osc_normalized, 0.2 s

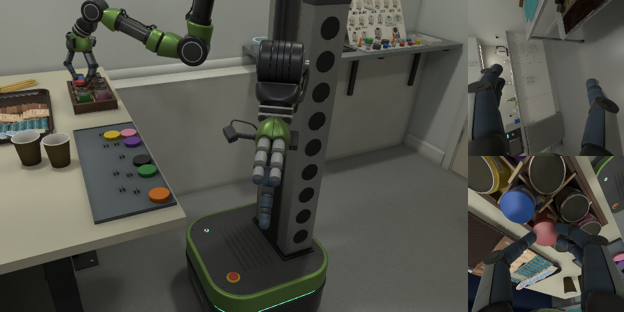R 510 -417 850, 9 14 -99, -79 61 1, 29, tips 0 -24 144, 12 22 146, -12 24 146. L 323 599 952, 48 75 -45, -25 -38 -89, 126, tips 0 75 145, 12 -74 147, -12 -74 147. Base. Camera 573 1020 1306, -36 -79 -50, -91 41 3

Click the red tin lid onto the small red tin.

[0.005, 0.011, 0.000, 0.000, 0.000, 0.000, 0.76, 0.000, 0.000, 0.000, 0.000, 0.000, 0.000, 0.000, 0.000, 0.000, 0.000, 0.000, 0.000, 0.000, 0.000, 0.000, -1.00, 0.000, 0.000, 0.000, 0.000, 0.000, 0.000, 0.000, 0.000, 0.000, 0.000, 0.000, 0.000]
